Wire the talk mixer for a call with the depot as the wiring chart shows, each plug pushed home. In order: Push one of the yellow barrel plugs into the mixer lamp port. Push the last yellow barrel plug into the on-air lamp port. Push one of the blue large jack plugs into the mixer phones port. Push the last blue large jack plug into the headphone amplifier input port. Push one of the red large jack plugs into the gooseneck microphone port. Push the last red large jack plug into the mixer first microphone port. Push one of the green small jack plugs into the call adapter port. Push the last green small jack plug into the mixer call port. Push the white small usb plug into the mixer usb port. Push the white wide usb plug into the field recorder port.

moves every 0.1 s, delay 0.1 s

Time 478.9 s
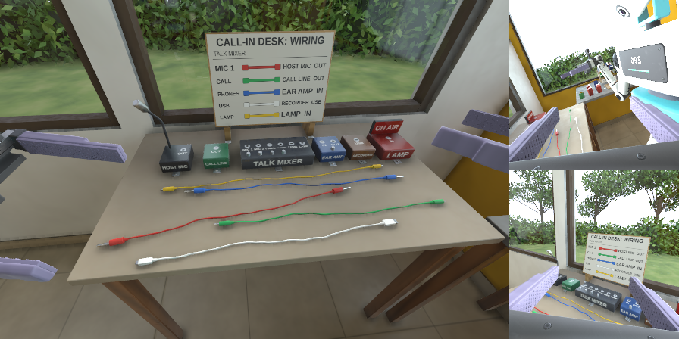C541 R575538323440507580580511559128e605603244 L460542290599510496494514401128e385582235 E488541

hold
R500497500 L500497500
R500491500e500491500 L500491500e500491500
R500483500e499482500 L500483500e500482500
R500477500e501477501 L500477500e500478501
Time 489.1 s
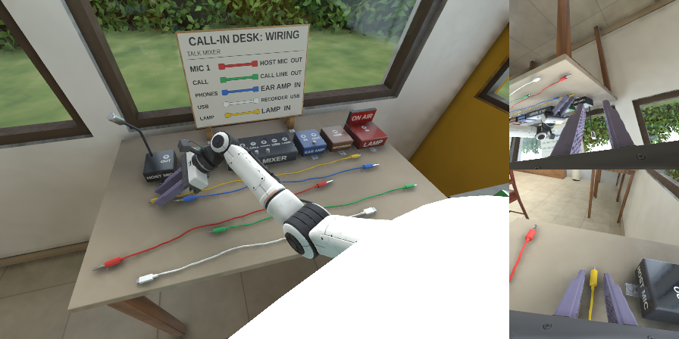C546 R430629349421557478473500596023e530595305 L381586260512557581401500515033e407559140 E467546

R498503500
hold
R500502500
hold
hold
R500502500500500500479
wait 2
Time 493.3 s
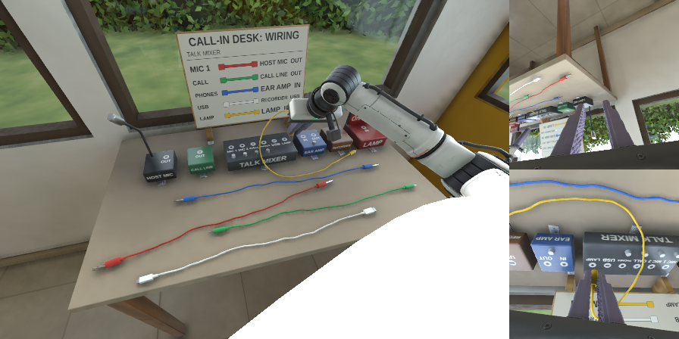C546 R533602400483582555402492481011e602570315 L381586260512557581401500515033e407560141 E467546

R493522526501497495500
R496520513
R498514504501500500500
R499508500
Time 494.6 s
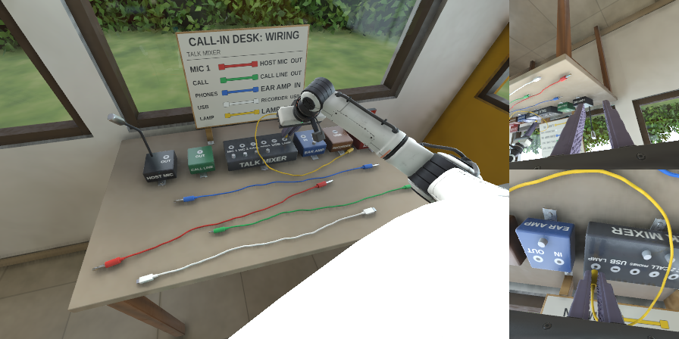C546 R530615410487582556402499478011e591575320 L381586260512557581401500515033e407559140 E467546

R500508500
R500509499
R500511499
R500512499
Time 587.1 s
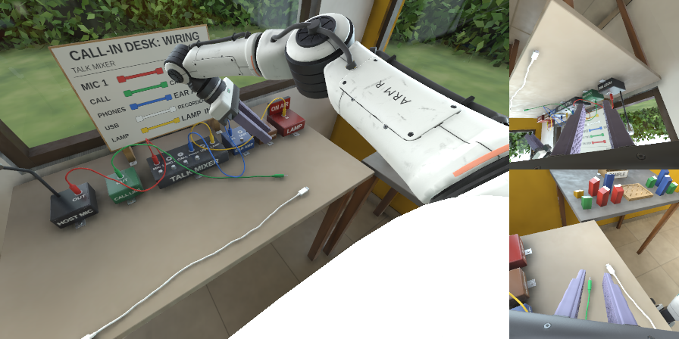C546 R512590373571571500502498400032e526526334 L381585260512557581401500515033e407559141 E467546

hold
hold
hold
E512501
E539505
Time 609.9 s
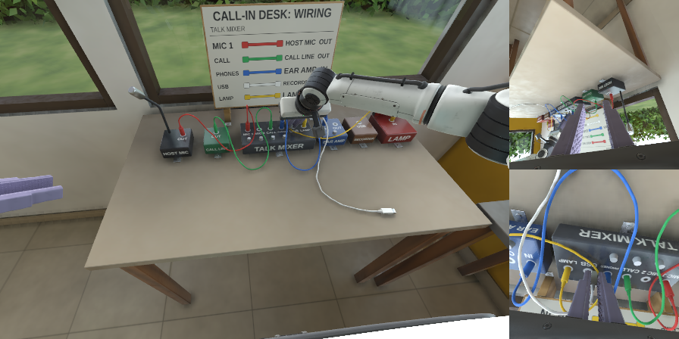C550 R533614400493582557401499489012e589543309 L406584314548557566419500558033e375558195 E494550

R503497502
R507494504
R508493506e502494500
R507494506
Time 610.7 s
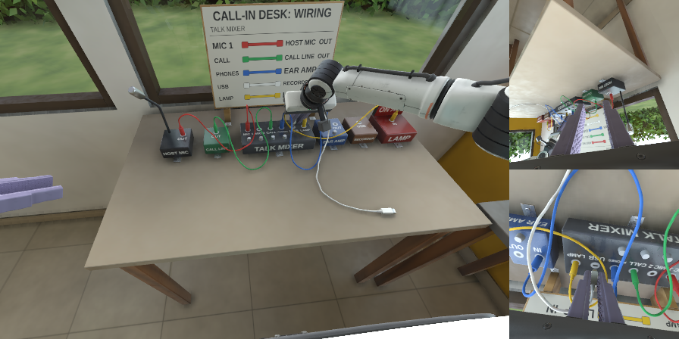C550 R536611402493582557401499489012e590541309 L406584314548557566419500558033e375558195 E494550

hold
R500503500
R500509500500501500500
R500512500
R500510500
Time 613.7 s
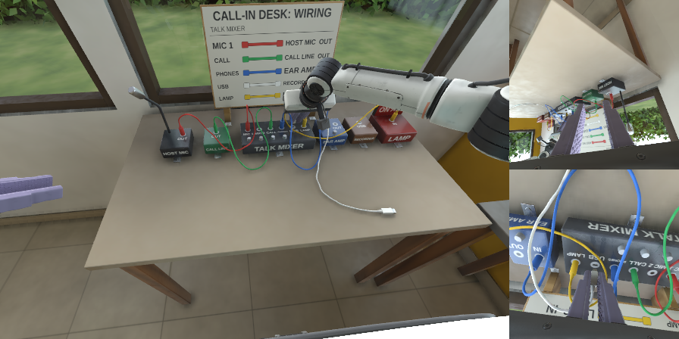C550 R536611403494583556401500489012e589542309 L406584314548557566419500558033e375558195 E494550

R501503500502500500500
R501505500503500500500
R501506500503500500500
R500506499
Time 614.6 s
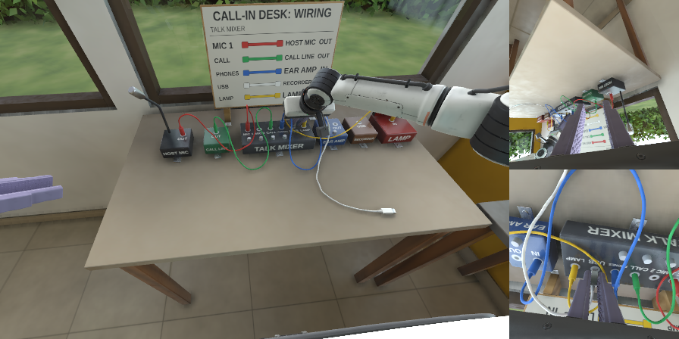C550 R536613402494580559401500489012e591544308 L406584314548557566419500558033e375558195 E494550

R500504500
R500504500
R500505500
hold
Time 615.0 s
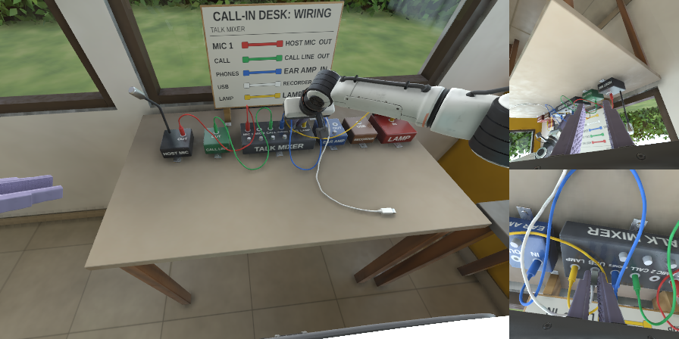C550 R536614402494580560401500489012e591544309 L406584314548557567419500558033e375558195 E494550

hold
R500506500
R500506501
hold
R501506500
R501506499
R500505499
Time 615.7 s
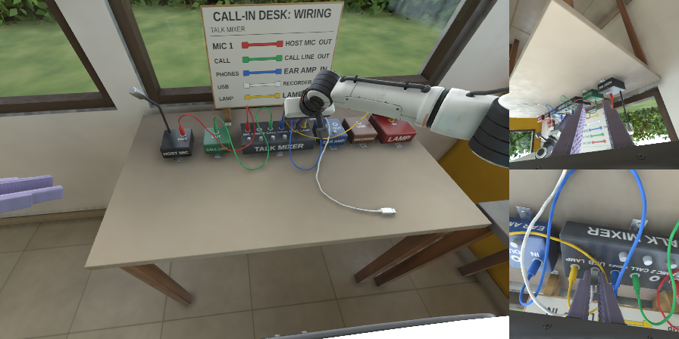C550 R536614402493580560401500489012e591544308 L406584314548557567419500558033e375559195 E494550

R499505500
R499506499
hold
R498506500
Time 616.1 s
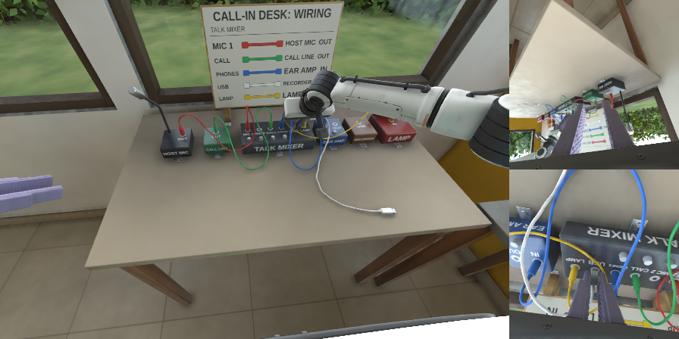C550 R536614402494580560401500489012e591544309 L406584314548557567419500558033e375559195 E494550

R498506501
R499506501
hold
R500505502
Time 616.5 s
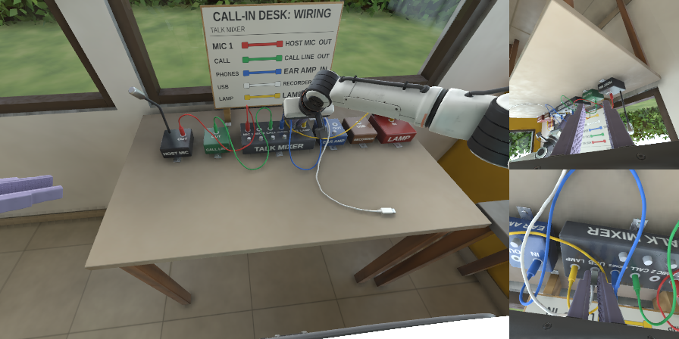C550 R536614403494580560401500489012e590544309 L406584314548557567419500558033e375559196 E494550

hold
R501505501
R502505500
R503505499
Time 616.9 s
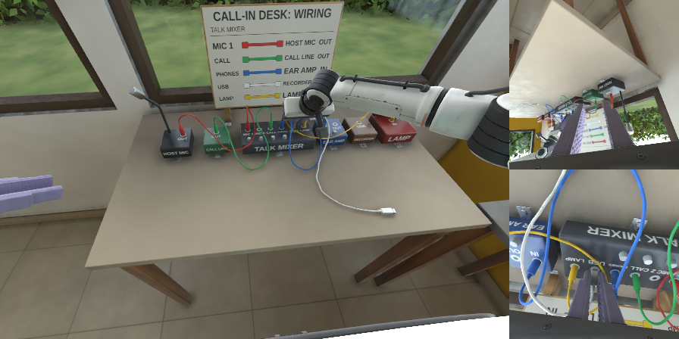C550 R536614403494580559401500489012e590544309 L406584314548557567419500558033e375558195 E494550

hold
R503505498
R504506496
R503506496
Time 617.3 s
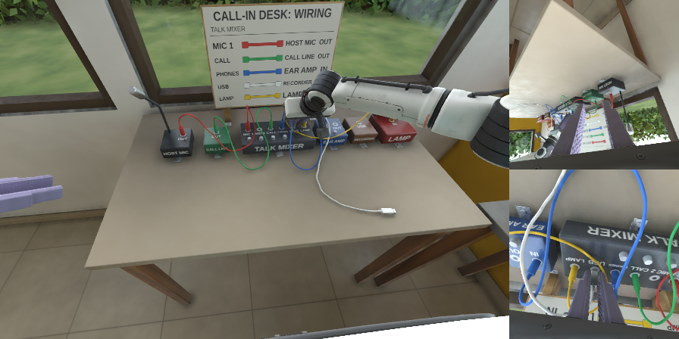C550 R536614403493580560401500489012e591544308 L406584314548557566419500558033e375558195 E494550

hold
hold
R502506498
R502506499498499499500
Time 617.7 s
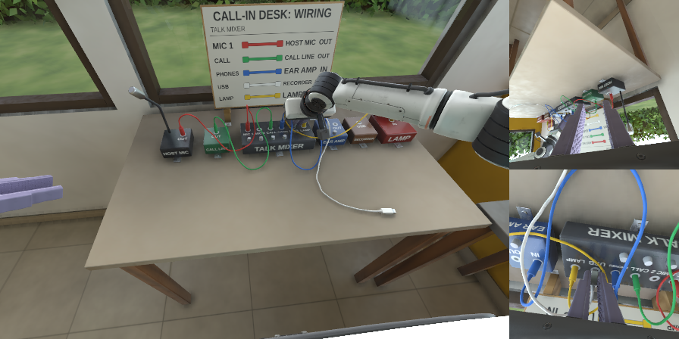C550 R536614402493579560401500489012e592544308 L406584314548557567419500558033e375558195 E494550

hold
R502507499498500500500
R501506498
R500506497
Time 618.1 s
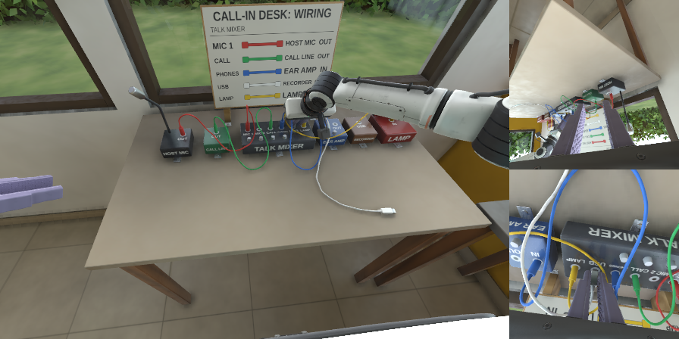C550 R536614402492580560401500488012e592545308 L406584314548557567419500558033e375558196 E494550

R499506498
R498506498
R497506498
R496506498
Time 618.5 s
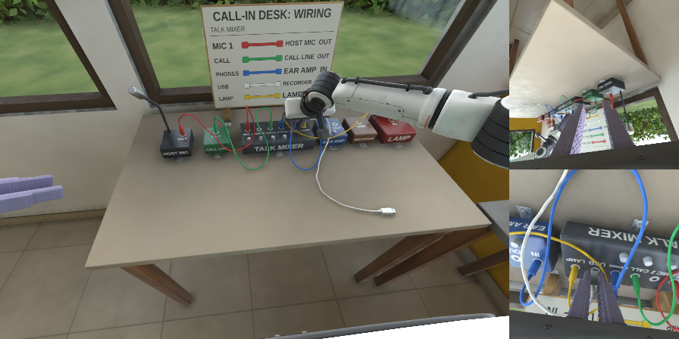C550 R536614402493580560401500488012e591545308 L406584314548557567419500558033e375558195 E494550

R495506499
R494506499
R494506500
R495506501
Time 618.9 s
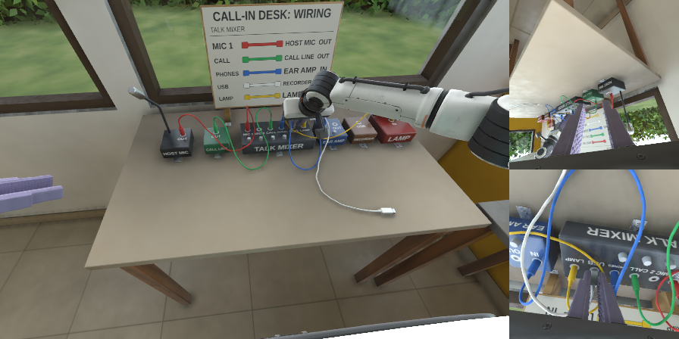C550 R535614402494580560401501489012e590545309 L406584314548557567419500558033e375558196 E494550

R497505502
R499505502
R501505502
R503505502
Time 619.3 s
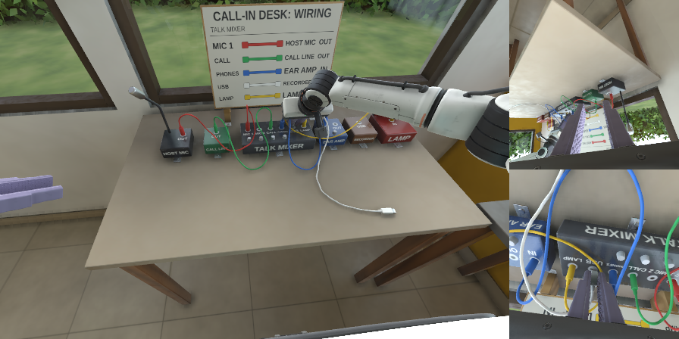C550 R535614403493580559401500488012e590545309 L406584314548557567419500558033e375558195 E494550

R505505502
R506505502
R507505502
R508505501
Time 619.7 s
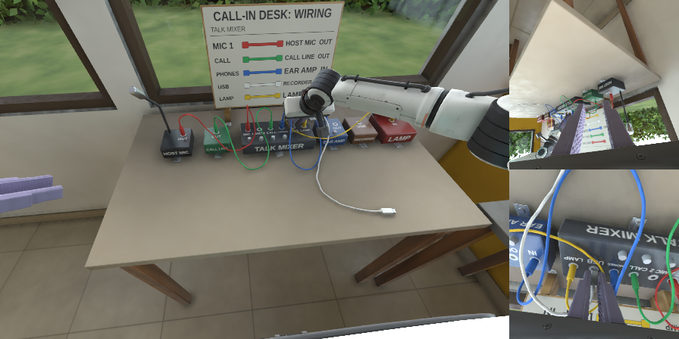C550 R536614403492580559401499488012e591545309 L406584314548557567419500558033e375559195 E494550

R505505499
R503505499
R502506499499500498500
hold
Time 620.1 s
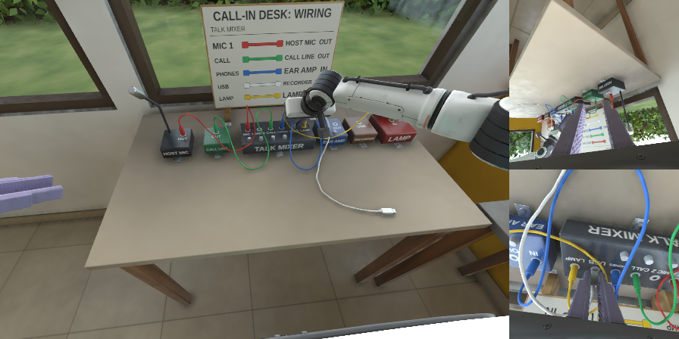C550 R536614403492580560401499487012e591545308 L406584314548557567419500558033e375558195 E494550

R502507499498499499500
R502508499
R502508499499500500500
R502509499500500500500
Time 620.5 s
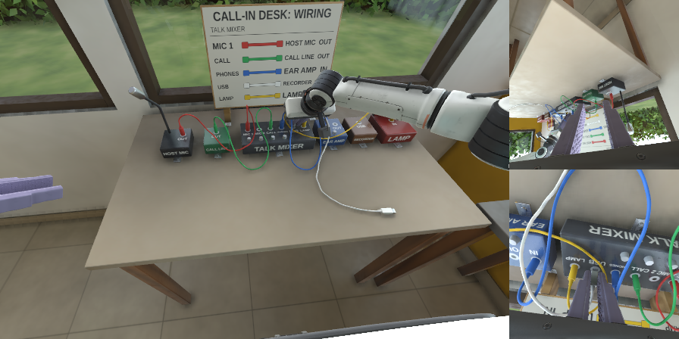C550 R536614403491580560401499486012e591545308 L406584314548557567419500558033e375559196 E494550

R502510499
R502511500
R502512499499500500500
R502512499500500500500
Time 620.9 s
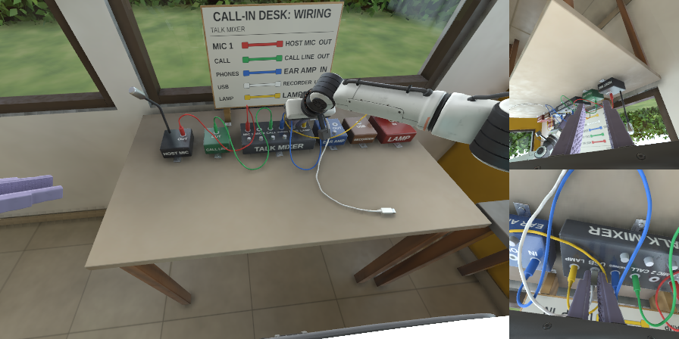C550 R536615403490579561401499486012e592546308 L406584314548557567419500558033e375559196 E494550

R502514500
R502515500499500499500
R502514499
R502514499
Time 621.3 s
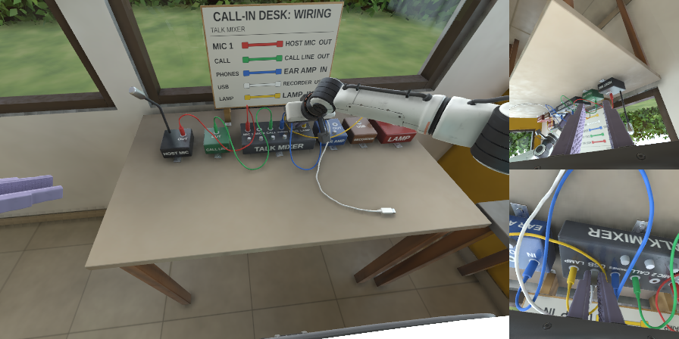C550 R536616404490577563401499485012e593547308 L406584314548557567419500558033e375559196 E494550

R502515499499501500500
R502516499
R502517499499500499500
R502518499499500499500
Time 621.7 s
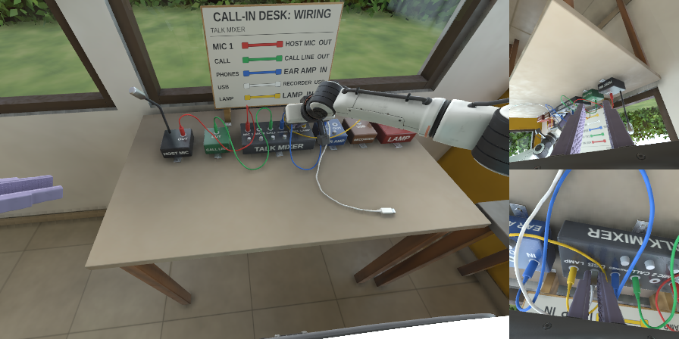C550 R536616404490576565401499486012e593547308 L406584314548557567419500558033e375559196 E494550

hold
R503518499498500499500
R503518498499500499500
R503518498499501499500
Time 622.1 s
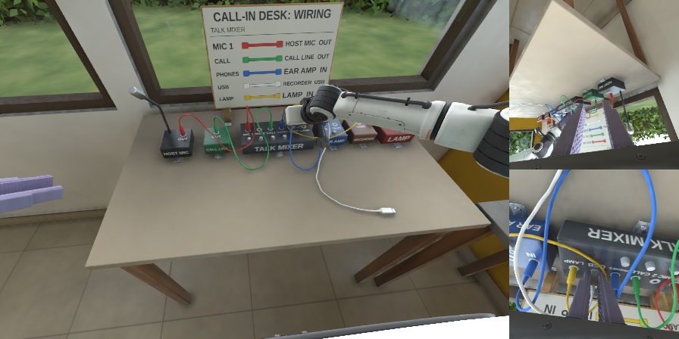C550 R536616404490573567401500485012e594548307 L406584314548557567419500558033e375559196 E494550

R503518499498501499500
R503518499498500499500
R503518499499500499500
R503518499499501499500
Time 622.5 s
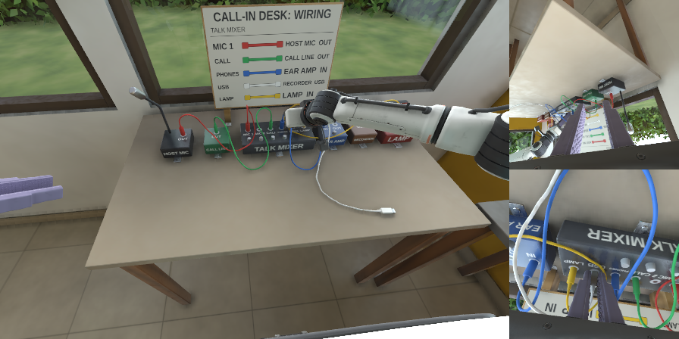C550 R536616404490571570401501486012e595549307 L406584314548557567419500558033e375559196 E494550

R503518500498501499500
R503518499
R504519499
R500503502500500500500
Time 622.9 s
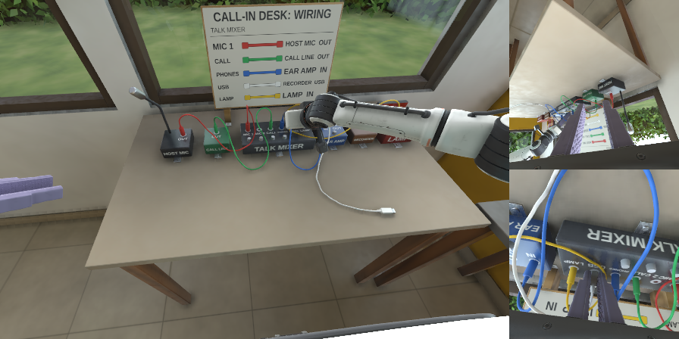C550 R536616404491570571401501486012e595550306 L406584314548557567419500558033e375559196 E494550

hold
R500503502499500500500
hold
hold
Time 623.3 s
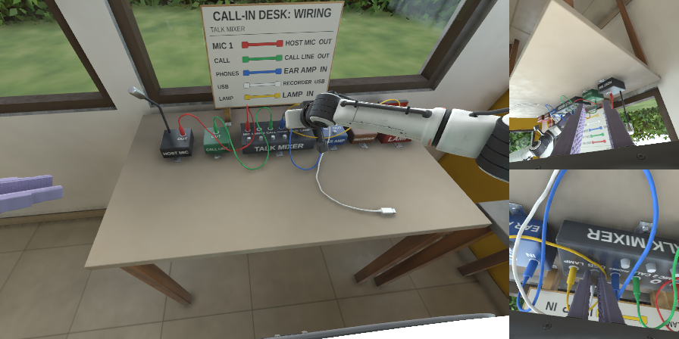C550 R536616403491570571401501486012e595550306 L406584314548557567419500558033e375558196 E494550

R500501502
R500500502
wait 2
R500500502501500500520
hold
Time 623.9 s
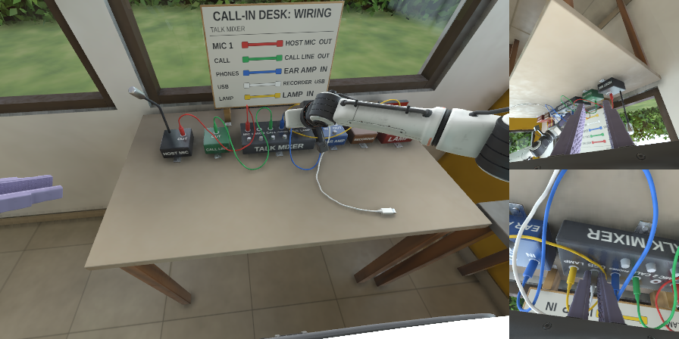C550 R536616403491570571401501486012e595549306 L406584314548557566419500558033e375558195 E494550

hold
hold
R500500501500500500500
hold
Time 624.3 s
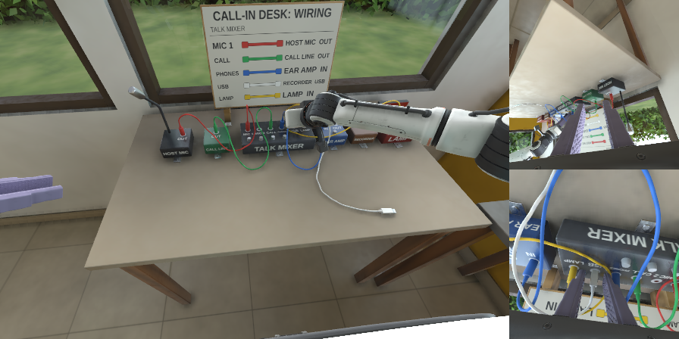C550 R536616403491570571401501486032e595549306 L406584314548557566419500558033e375558195 E494550

R500498498
R501495495
R502490489
R502485480
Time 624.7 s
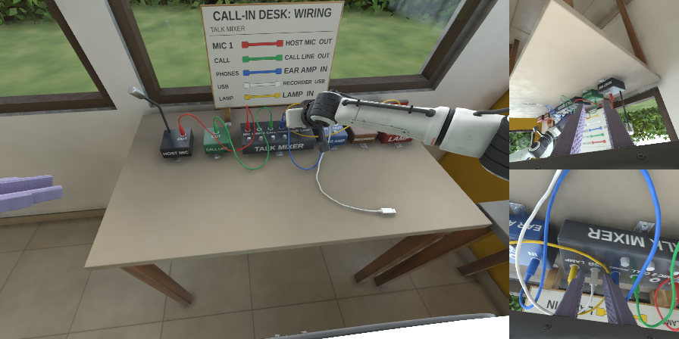C550 R536614402491570571401501486032e596549305 L406584314548557566419500558033e375558195 E494550

R504482470500500498500
R506482461501499494500e521486490
R507485457501497487500e515485493
R508490458500495478500
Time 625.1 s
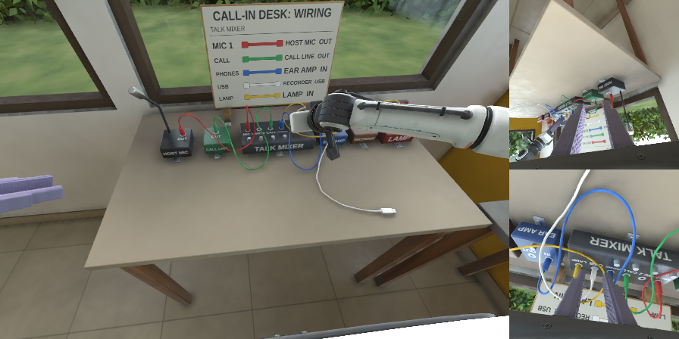C550 R538606387494569572401508485032e604545301 L406584314548557566419500559033e375558195 E494550

R510495461499494472500
R513497464497494470500
R517497465494494470500
R519498466492494470500e486487509
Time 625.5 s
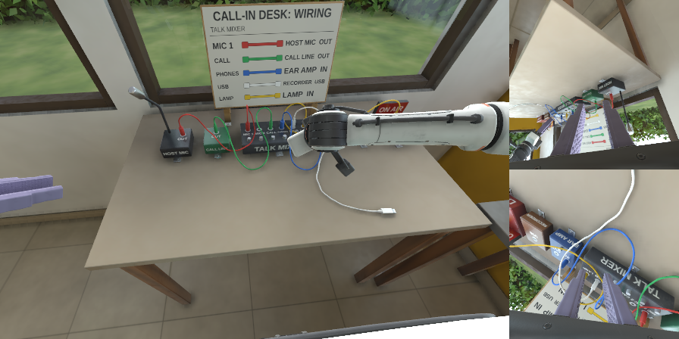C550 R543604370516569571414545475032e604540302 L406584314548557566419500558033e375558195 E494550

R522499467489495471500e485486509
R523499468487495472500e485488509
R524500470484494472500e486489507 Le500503500
R526501471482495473500
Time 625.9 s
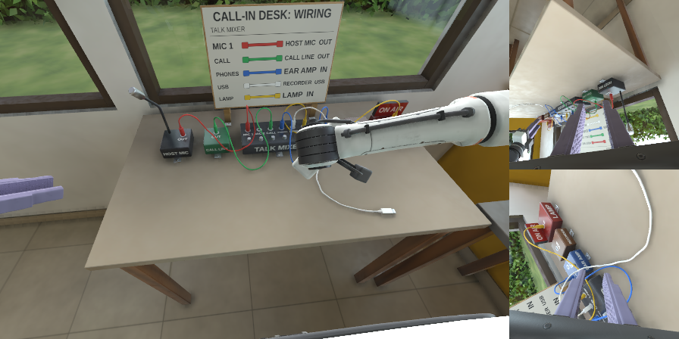C550 R553603356539568562443571459032e598535306 L406584314548557566419500558033e375558195 E494550

R526501472479495475500
R526501472477495477500e489482504
R526501472476495480500e489479503
R526500473474496481500e491479502
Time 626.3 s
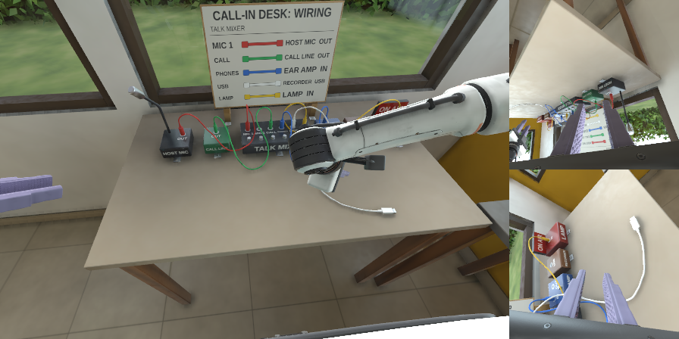C550 R564603344559567546474569433032e594529308 L406584314548557566419500558033e375558195 E494550

R526503474472496484500e493486501
R525505475471496486500e498495500
R526509477471496489500e503502499
R526514480470496492500
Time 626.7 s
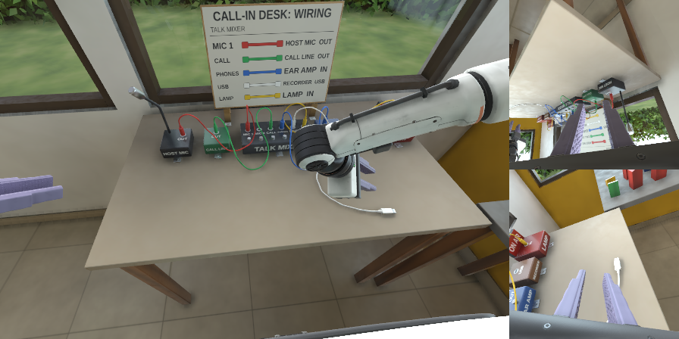C550 R576605332572565522493538408032e592524308 L406584314548557566419500558033e375559195 E494550

R525520484473496494500
R523527489479497497500
R519527494486498499500
R512521498
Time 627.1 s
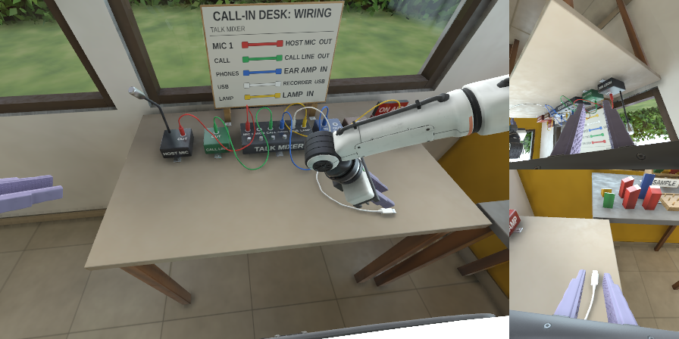C550 R587615326577564502500503400032e594528307 L406584314548557566419500558033e375559195 E494550

R506513500
hold
hold
hold
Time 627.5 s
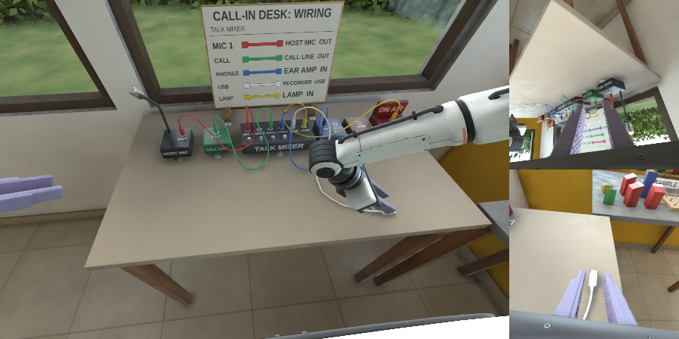C550 R589620326577564501501500400032e595532307 L406584314548557566419500558033e375559195 E494550

R503506500500500500492
R506512500
R507515500500499500500
R507515500
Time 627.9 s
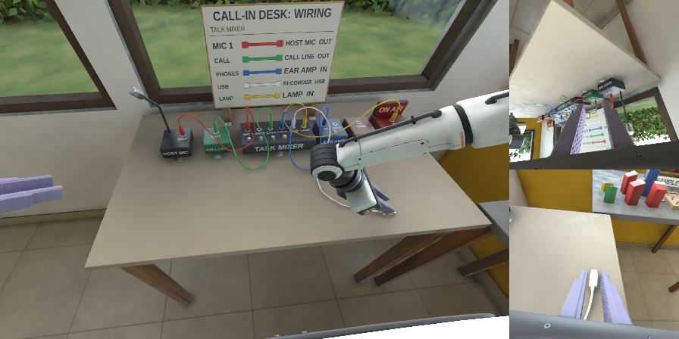C550 R591623326577564501501500400024e595533307 L406584314548557566419500558033e375559195 E494550

R506513500
R504509500
R502505500
R501503500
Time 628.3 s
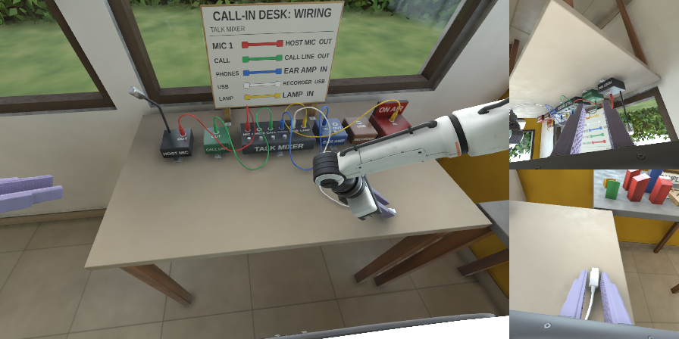C550 R593628326577564501501500400024e596536307 L406584314548557566419500558033e375559195 E494550

hold
hold
R500501500500500500476
hold
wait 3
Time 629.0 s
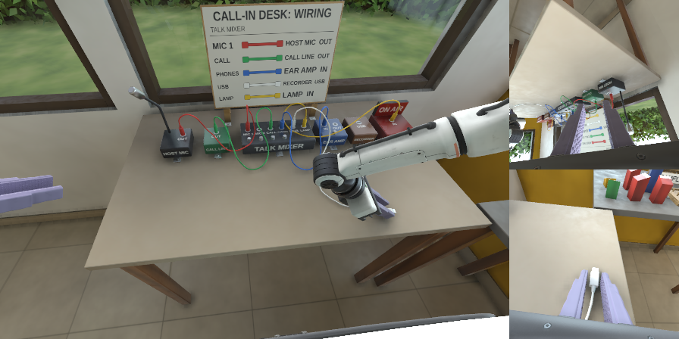C550 R593629326577564501501500400019e596537307 L406584314548557566419500558033e375559195 E494550

hold
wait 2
R500493501e501492500
R500483501501500500500
R500470501504501500500
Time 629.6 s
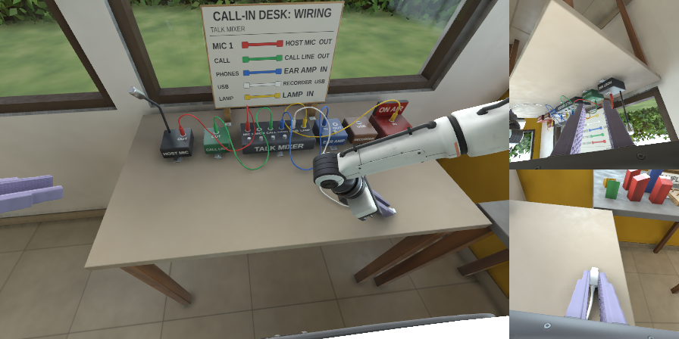C550 R593627326577564501502500400015e596536307 L406584314548557566419500558033e375559195 E494550

R500460503509502501500
R502457509517503503500
R504460516523504505500
R505467524526505507500e520479483
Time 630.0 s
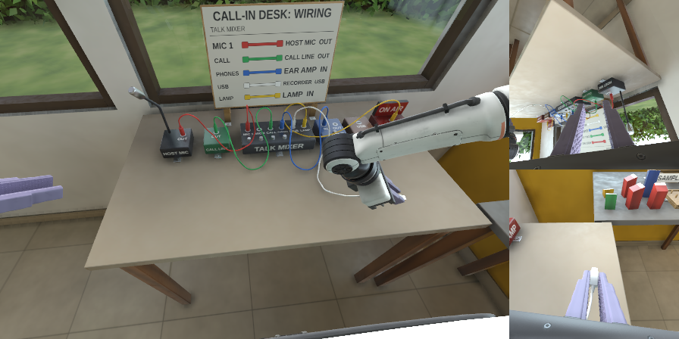C550 R593609329574566512498520402015e606524301 L406584314548557566419500558033e375559195 E494550

R505475530527506509500e520487483
R506483536526506512500e521495482
R507488539526506514500
R507492540524506516500
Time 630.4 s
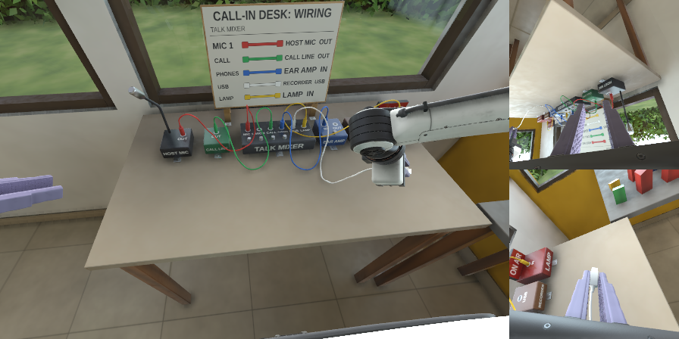C550 R595600341567568530485552416015e612520295 L406584314548557566419500558033e375559195 E494550

R506493541523505518500
R506494542521506519500e522515480
R506494542519506521500e518516482
R506495542517507522500e514510485
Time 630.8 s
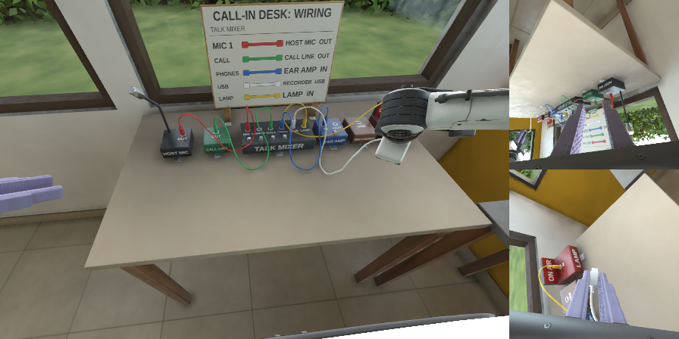C550 R598596359552570548461570440015e622524287 L406584314548557566419500559033e375559195 E494550

R504494543516507523500e509505489
R503495543514507524500
R502495543511507525500
R499495543509507526500
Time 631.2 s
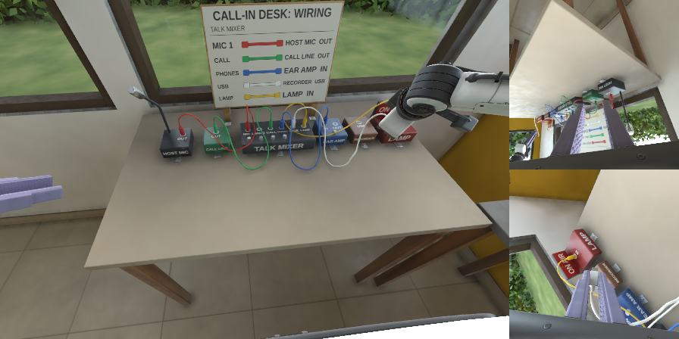C550 R600593378533573560432563462015e626527282 L406584314548557566419500558033e375559195 E494550

R497497543507508527500
R495499544505508527500
R493501543503508526500
R493513537501508525500
